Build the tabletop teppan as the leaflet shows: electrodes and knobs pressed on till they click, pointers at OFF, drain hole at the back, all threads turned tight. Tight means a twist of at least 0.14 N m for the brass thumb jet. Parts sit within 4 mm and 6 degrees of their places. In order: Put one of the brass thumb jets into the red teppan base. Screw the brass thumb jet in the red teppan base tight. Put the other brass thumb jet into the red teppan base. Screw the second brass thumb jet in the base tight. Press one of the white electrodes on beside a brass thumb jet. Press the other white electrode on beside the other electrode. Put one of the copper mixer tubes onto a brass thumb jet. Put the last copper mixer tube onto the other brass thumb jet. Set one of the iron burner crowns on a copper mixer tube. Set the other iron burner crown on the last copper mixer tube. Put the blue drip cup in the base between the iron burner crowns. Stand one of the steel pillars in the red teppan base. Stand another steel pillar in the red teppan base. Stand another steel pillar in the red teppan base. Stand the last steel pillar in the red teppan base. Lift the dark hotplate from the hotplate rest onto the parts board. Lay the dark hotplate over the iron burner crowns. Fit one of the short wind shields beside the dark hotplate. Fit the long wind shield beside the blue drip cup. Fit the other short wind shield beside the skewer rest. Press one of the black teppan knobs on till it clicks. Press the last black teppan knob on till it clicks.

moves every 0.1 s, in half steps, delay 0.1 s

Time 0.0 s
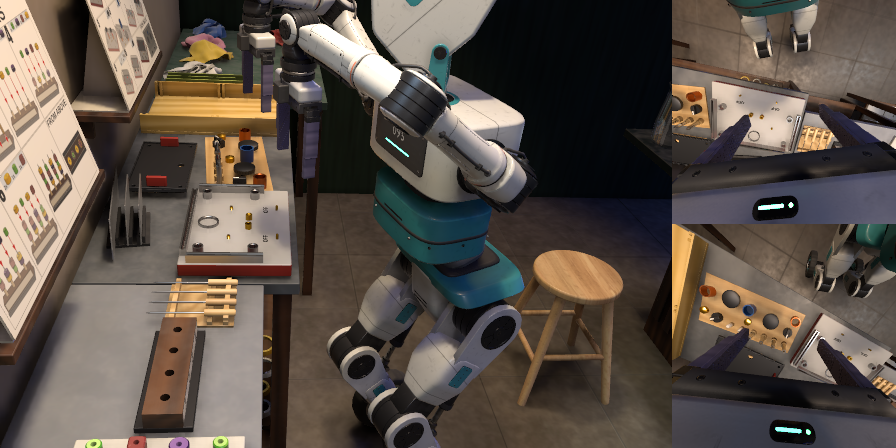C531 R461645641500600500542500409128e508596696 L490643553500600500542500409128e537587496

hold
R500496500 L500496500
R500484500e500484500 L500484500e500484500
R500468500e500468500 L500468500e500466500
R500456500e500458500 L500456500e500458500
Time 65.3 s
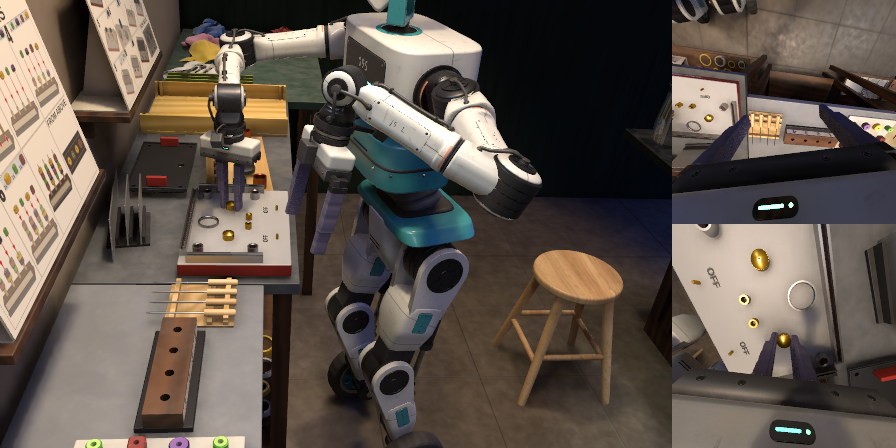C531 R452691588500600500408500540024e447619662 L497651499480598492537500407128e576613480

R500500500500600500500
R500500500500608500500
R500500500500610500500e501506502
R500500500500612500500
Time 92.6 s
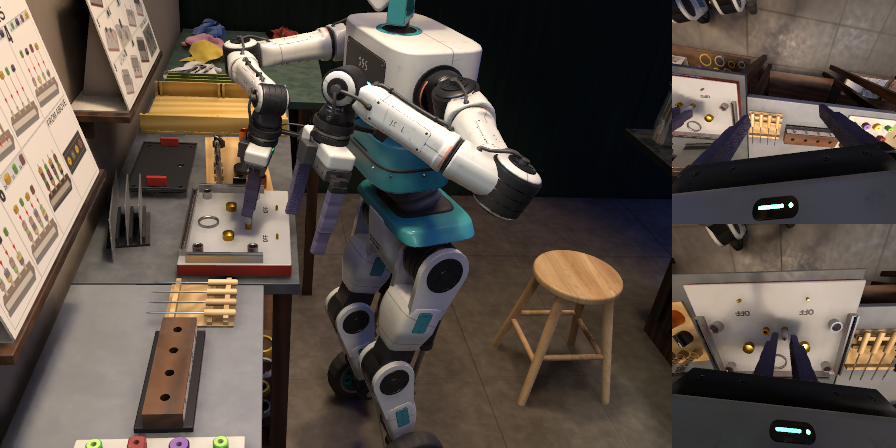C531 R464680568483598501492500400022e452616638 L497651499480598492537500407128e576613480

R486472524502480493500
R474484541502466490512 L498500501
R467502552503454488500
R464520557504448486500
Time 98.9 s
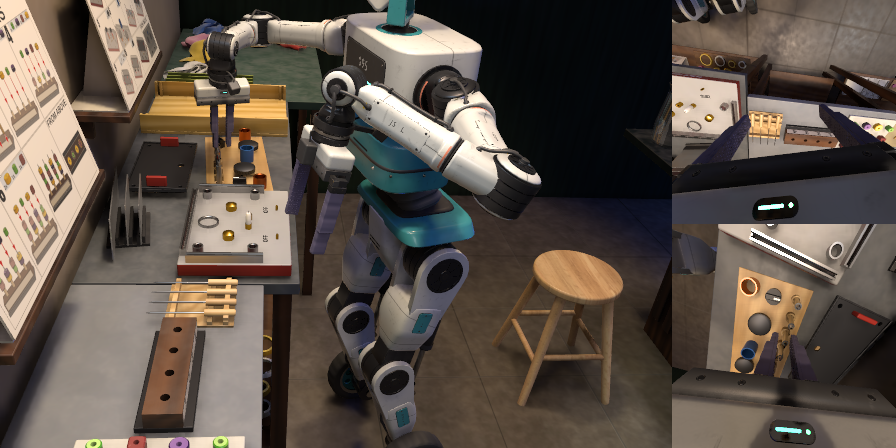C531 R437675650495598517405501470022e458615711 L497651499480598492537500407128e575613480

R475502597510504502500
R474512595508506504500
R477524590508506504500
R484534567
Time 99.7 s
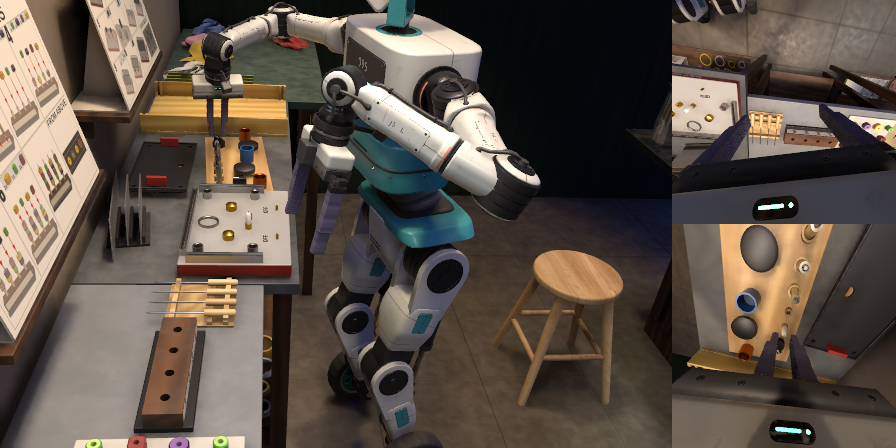C531 R430683676493597525403500474022e470615725 L497651499480598492537500407128e575613480

hold
hold
hold
R499500498
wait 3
R501516504
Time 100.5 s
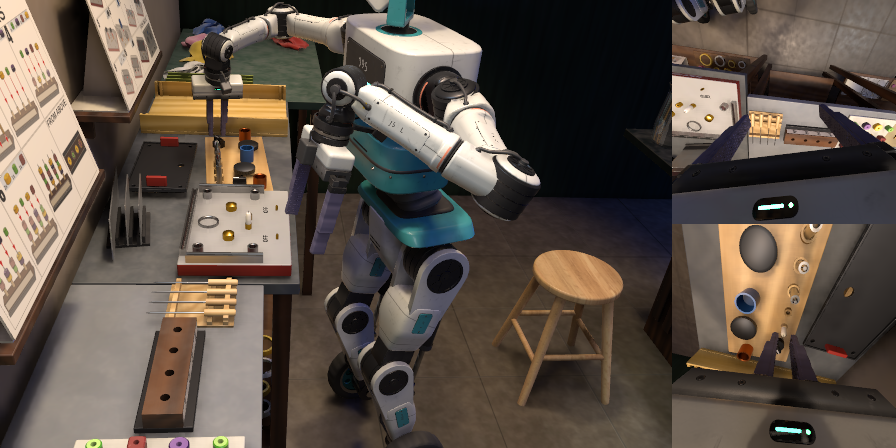C531 R430683676493597525403500474022e470615725 L497651499480598492537500407128e575613480

R501532507499500498500
R498536510
R498536510
R498532507
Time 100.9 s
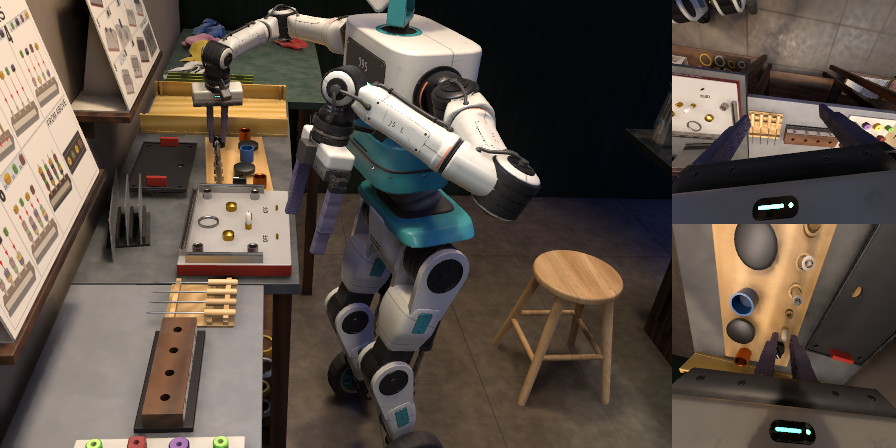C531 R430690678494597525403501474022e471617726 L497651499480598492537500407128e575613480

R498528507
R498516504
hold
hold
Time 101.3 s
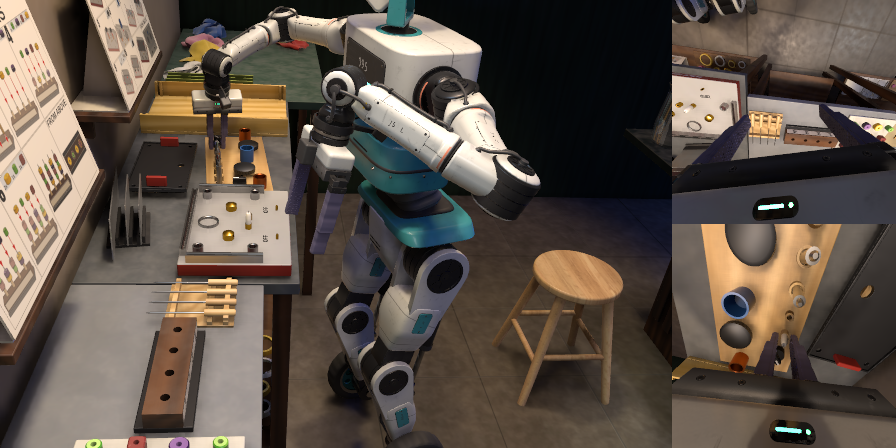C531 R429694679494597525403500474022e472618726 L497651499480598492537500407128e575613480

R500500500500500500478
hold
hold
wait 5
R500478500
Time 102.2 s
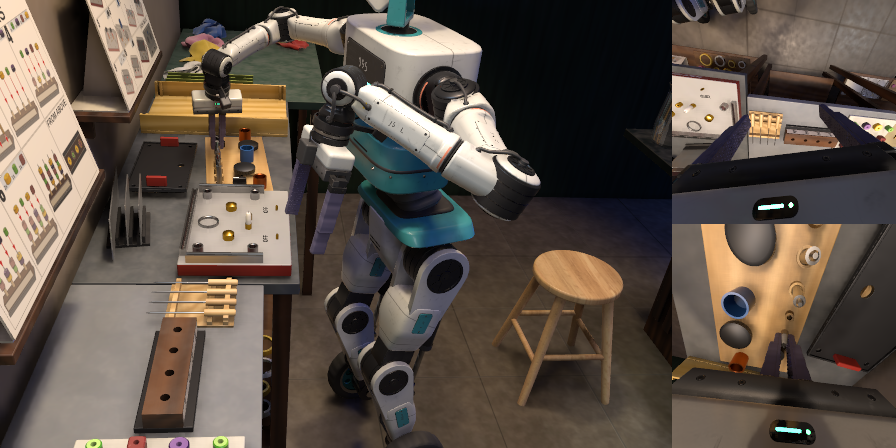C531 R429694679494597525403500474011e472618726 L497651499480598492537500407128e575613480

R506458498500498500500
R531454478500492500500
R553460455500484500500e492488493
R557472431500474500500
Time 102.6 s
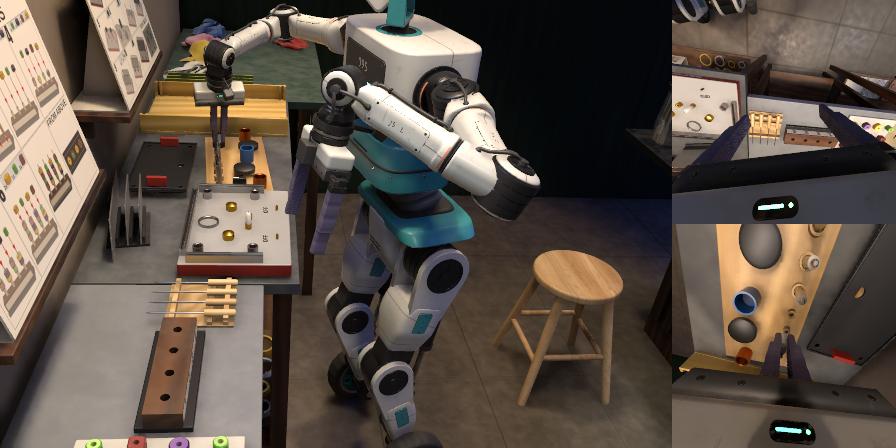C531 R436685674492597524405500468011e471615726 L497651499480598492537500407128e575613480

R550482412502470499500
R542488402502468499500
R537490399499464498500
R534492398499464498500e446506423
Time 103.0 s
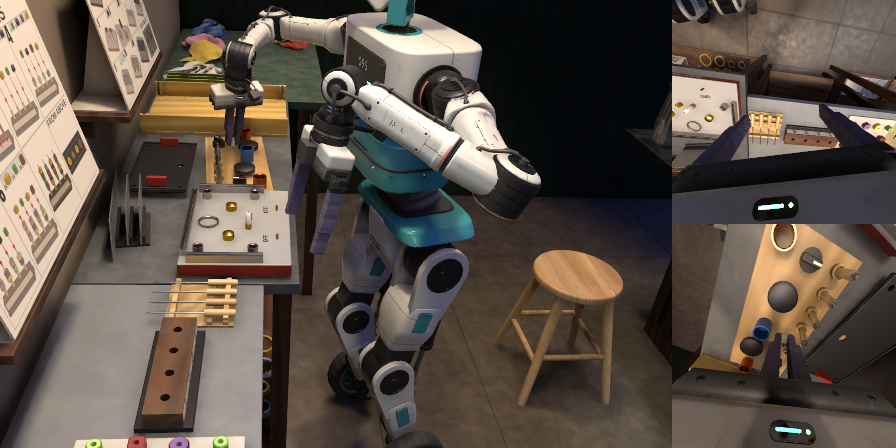C531 R445682656487597522415500448011e460618713 L497651499480598492537500407128e575613480

R534492398500466500500
R533494397500464500500e452494405
R533494397499464498500e460480402
R534492398499464498500e467466401
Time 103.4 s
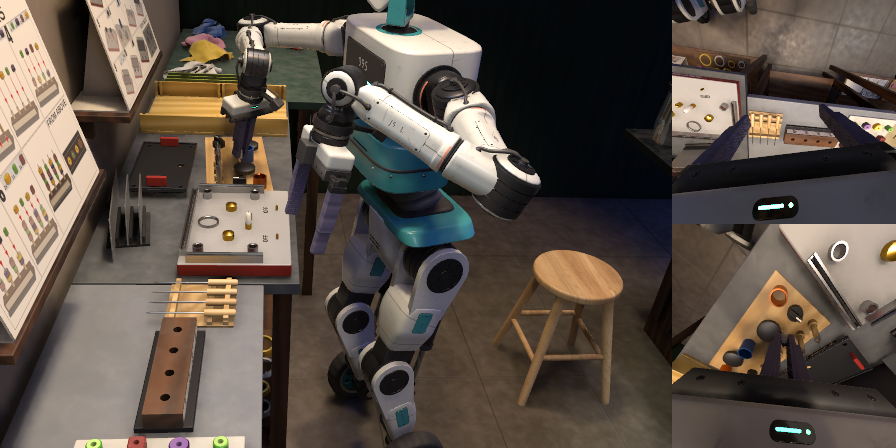C531 R452680633481596518432501426011e449616691 L497651499480598492537500407128e575613480

R535492397497464500500e475470402
R535492397497466500500e485484399
R534494398499466498500
R531494395499464498500
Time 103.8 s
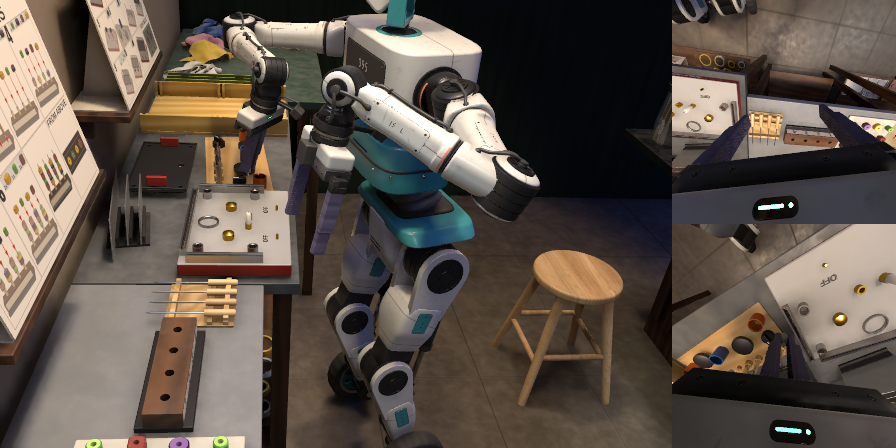C531 R460678610477597512454501411011e446612668 L497651499480598492537500407128e575613480

R530496397498464501500
R523500394498464501500
R514506399497464500500
R495514424497474500500
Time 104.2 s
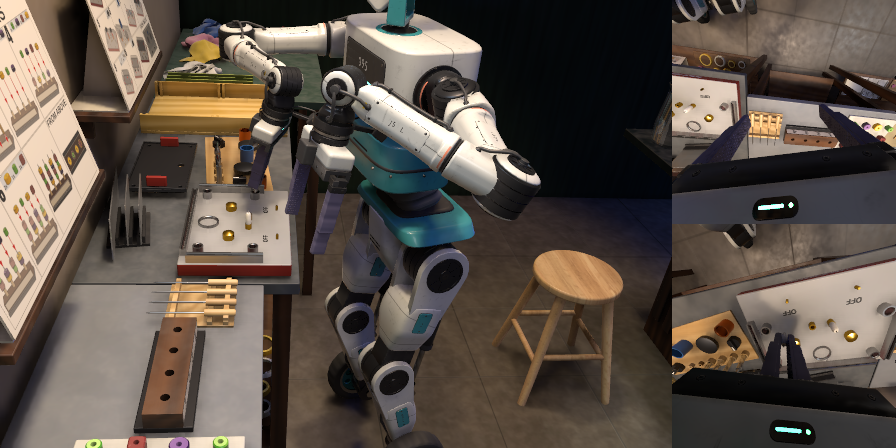C531 R466678584475597505484501401011e449612648 L497651499480598492537500407128e575613480

R478520453498484501500
R481516479
hold
hold
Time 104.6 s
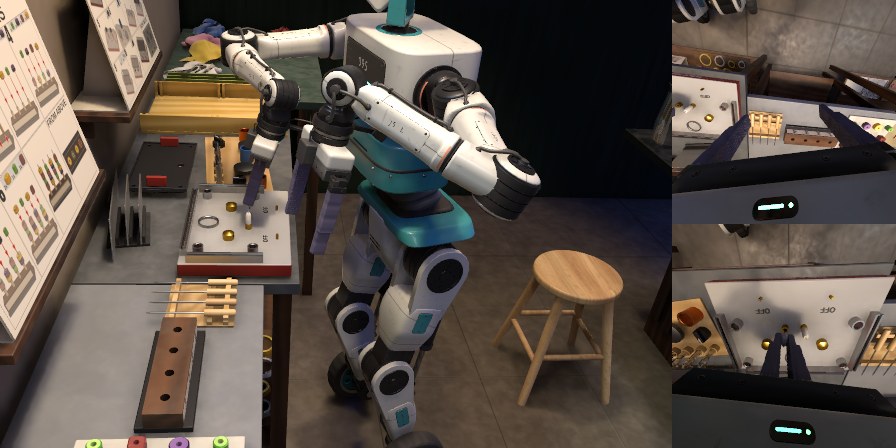C531 R463681578474597503491500400011e450614644 L497651499480598492537500407128e575613480

hold
hold
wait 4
R498506501
R498514501
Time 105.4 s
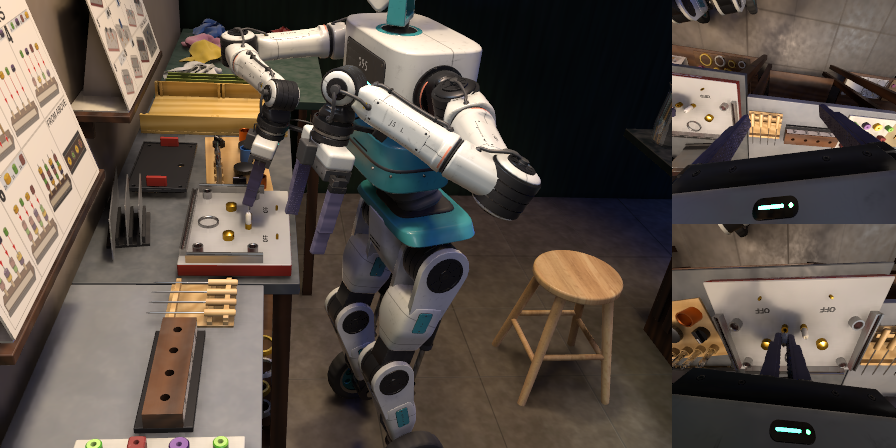C531 R463681578474597503491500400011e450614645 L497651499480598492537500407128e575613480

R497522500499500498500e500506503
R499524498e500506503
R500516500
hold
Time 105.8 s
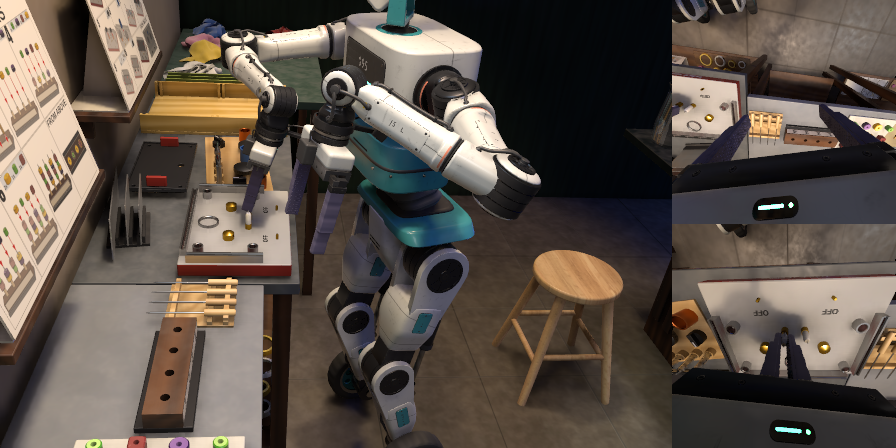C531 R463686578475597502491500400011e450615645 L497651499480598492537500407128e575613480

hold
hold
R500508500
R500516500
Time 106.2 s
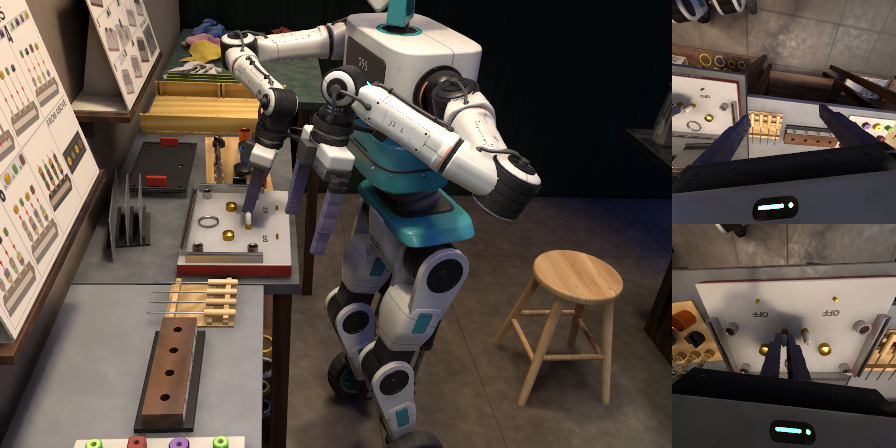C531 R463687578475597502491500400011e450616645 L497651499480598492537500407128e575613480

R498518501
R498524501
R498526501
R497526503502500499500
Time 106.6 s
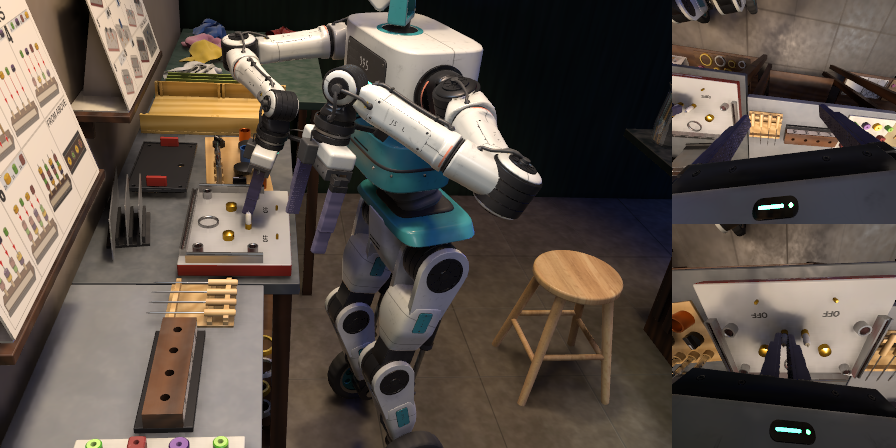C531 R463687578474597502491500400011e450616645 L497651500480598492537500407128e575613480

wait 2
R498518501
R498510501
R498502501
R500496500
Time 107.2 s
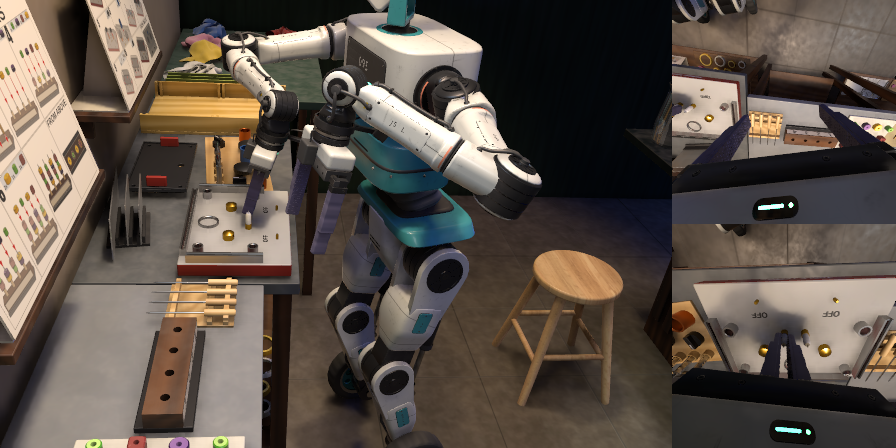C531 R463687578475597502491500400011e450616645 L497651499480598492537500407128e575613480

R500494500
hold
hold
R500500500
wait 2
